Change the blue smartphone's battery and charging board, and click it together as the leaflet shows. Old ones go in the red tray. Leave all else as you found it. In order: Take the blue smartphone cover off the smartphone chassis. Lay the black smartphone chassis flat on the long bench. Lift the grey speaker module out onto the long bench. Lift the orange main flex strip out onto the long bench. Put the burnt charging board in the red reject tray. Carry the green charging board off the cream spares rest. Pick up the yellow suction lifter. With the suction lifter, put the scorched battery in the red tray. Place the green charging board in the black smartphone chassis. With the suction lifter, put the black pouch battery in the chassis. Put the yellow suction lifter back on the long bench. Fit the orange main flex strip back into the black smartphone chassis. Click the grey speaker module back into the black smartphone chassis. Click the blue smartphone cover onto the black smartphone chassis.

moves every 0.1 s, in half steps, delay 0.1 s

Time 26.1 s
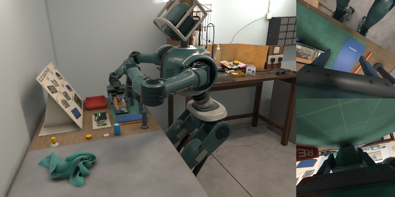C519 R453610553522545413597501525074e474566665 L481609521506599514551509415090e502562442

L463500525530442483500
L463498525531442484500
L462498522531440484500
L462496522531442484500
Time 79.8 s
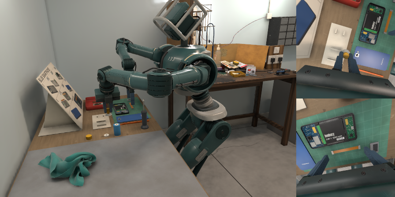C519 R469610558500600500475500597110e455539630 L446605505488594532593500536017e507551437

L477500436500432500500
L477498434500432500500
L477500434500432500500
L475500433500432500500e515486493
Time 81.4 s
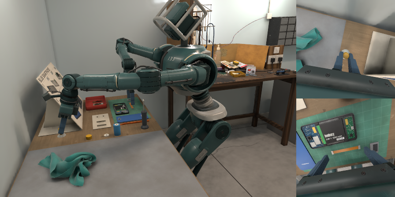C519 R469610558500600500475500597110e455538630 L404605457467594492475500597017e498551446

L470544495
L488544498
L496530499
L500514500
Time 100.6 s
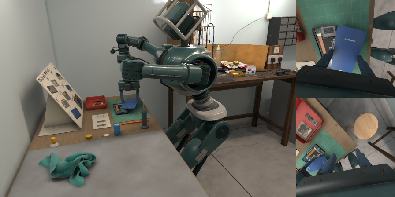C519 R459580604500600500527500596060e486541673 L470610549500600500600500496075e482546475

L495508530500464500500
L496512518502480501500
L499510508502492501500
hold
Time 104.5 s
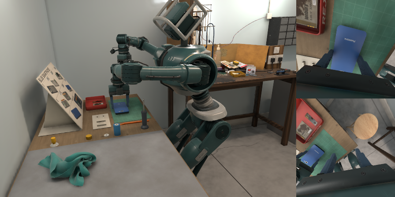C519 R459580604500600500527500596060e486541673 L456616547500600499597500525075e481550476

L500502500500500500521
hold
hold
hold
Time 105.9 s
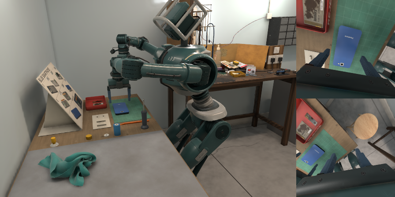C519 R459580604500600500527500596060e486541673 L457604546500600499597500525096e482546476

L542432462e529456457
R500500500 L551436453
L555442448
L559444445
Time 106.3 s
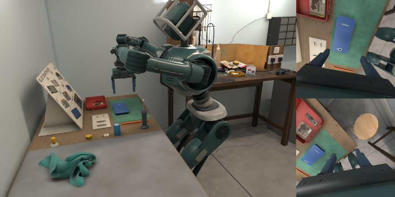C519 R459581604500600500527500596060e486541673 L466589537500600500597501525096e487537467

L559444445
L555446448
L551452453
L538466465
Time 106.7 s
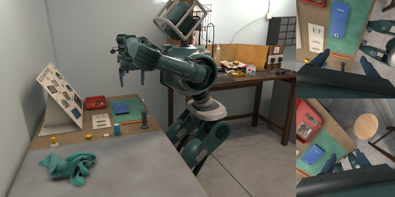C519 R459581604500600500527500596060e486541673 L478577525499600500597501525096e497531454

L523480479
L510490491
hold
hold
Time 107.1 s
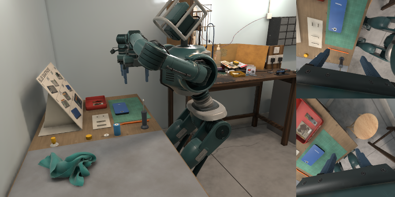C519 R459581604500600500527500596060e486541673 L483573521500600499597500525096e502530449

hold
hold
hold
hold
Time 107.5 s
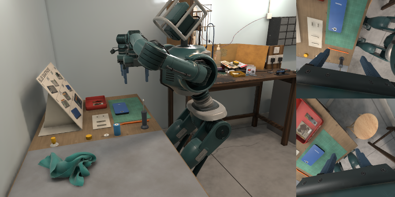C519 R459581604500600500527500596060e486541673 L482573521500600499597500525096e502530450

hold
hold
hold
hold
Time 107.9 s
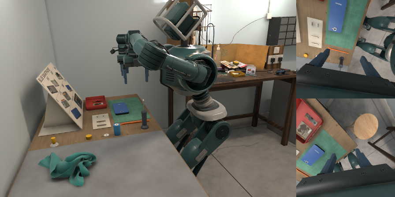C519 R459581604500600500527500596060e486541673 L482573521500600499597500525096e502530450

done
